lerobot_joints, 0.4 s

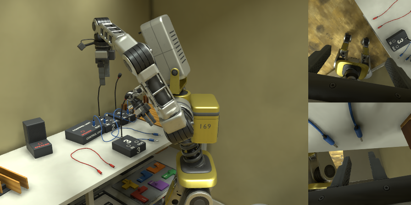R joints 37 95 -71 92 -74 97 -165, 159 -502 887, -63 25 -74, -37 -93 0, 35. L joints 154 9 -112 74 -28 102 -121, 341 18 1322, 0 0 -100, 0 -100 0, 110. Torso joints 437. Base. Camera 121 1265 1688, 2 -93 -35, -100 -2 0
{"right_j1.pos": 37.2, "right_j2.pos": 94.9, "right_j3.pos": -71.0, "right_j4.pos": 92.0, "right_j5.pos": -74.1, "right_j6.pos": 97.0, "right_j7.pos": -164.8, "right_grip.pos": 32, "left_j1.pos": 153.8, "left_j2.pos": 9.1, "left_j3.pos": -112.4, "left_j4.pos": 74.2, "left_j5.pos": -28.2, "left_j6.pos": 101.8, "left_j7.pos": -121.4, "left_grip.pos": 100, "t1.pos": 437.3, "forward.pos": 0.0, "left.pos": 0.0, "turn_left.pos": 0.0}

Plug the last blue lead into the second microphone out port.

{"right_j1.pos": 35.8, "right_j2.pos": 95.8, "right_j3.pos": -72.5, "right_j4.pos": 93.6, "right_j5.pos": -75.7, "right_j6.pos": 94.0, "right_j7.pos": -166.7, "right_grip.pos": 32, "left_j1.pos": 153.8, "left_j2.pos": 9.1, "left_j3.pos": -112.4, "left_j4.pos": 74.2, "left_j5.pos": -28.2, "left_j6.pos": 101.8, "left_j7.pos": -121.4, "left_grip.pos": 100, "t1.pos": 437.3, "forward.pos": 0.0, "left.pos": 0.0, "turn_left.pos": 0.0}
